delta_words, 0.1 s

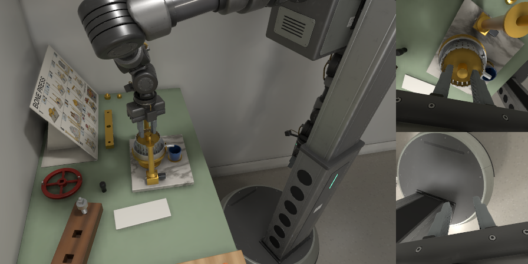R 526 1049 983, -21 97 -11, 42 19 89, 40. L -131 655 731, -1 100 0, 85 1 53, 32. Base. Camera 1572, 4 66 75, 100 -6 0

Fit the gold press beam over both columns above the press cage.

R right 0 L left 10 up 33 cw 1 open 8
